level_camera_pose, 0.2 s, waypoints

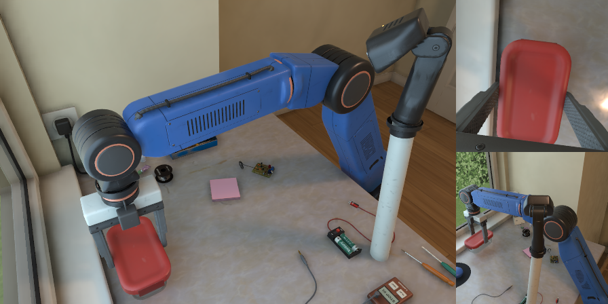R -181 585 404, 0 100 1, 89 -1 45, 98. Camera 1418, 1 63 78, 100 -1 0
R455646351500600501589499545098

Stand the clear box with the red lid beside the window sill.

R451650349500600501589500545094
